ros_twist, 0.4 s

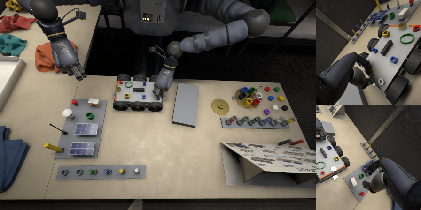R 481 -289 243, 0 0 -100, 91 42 0, 25, tips 15 27 124, 24 67 125, 6 67 125, -10 40 66, -21 39 59. L 447 43 77, 0 -1 -100, -91 42 0, 29, tips 15 -24 124, 23 -68 125, 7 -69 125, -10 -43 56, -22 -42 51. Base. Camera 883 -7 744, -46 6 -89, 1 100 6

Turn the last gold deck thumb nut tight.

right_twist: {linear: {x: 0.000, y: 0.000, z: 0.000}, angular: {x: 0.00, y: 0.00, z: 0.00}}
right_gripper: {position: 0.025}
right_thumb: {thumb_x: 0.000, thumb_y: 0.000, thumb_z: 0.000}
right_index: {index_x: 0.000, index_y: 0.000, index_z: 0.000}
right_middle: {middle_x: 0.000, middle_y: 0.000, middle_z: 0.000}
right_ring: {ring_x: 0.000, ring_y: 0.000, ring_z: 0.000}
right_little: {little_x: 0.000, little_y: 0.000, little_z: 0.000}
left_twist: {linear: {x: 0.001, y: -0.001, z: 0.000}, angular: {x: 0.00, y: 0.01, z: 1.86}}
left_gripper: {position: 0.031}
left_thumb: {thumb_x: 0.000, thumb_y: 0.000, thumb_z: 0.000}
left_index: {index_x: 0.000, index_y: -0.004, index_z: 0.000}
left_middle: {middle_x: 0.000, middle_y: -0.004, middle_z: 0.000}
left_ring: {ring_x: 0.001, ring_y: 0.008, ring_z: 0.020}
left_little: {little_x: 0.002, little_y: 0.006, little_z: 0.018}
cmd_vel: {linear: {x: 0.000, y: 0.000}, angular: {z: 0.000}}
